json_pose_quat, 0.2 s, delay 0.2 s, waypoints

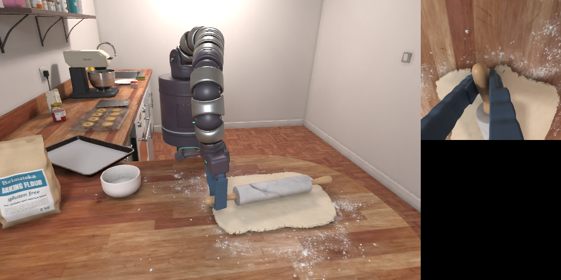R 709 43 29, -1 10 -100, -99 -16 0, 20. Camera 1379 -75 530, -91 13 -40, 14 99 1
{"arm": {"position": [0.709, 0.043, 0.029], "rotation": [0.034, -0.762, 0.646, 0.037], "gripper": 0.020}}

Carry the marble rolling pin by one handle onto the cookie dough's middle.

{"arm": {"rotation": [0.033, -0.761, 0.647, 0.035], "gripper": 0.043}}
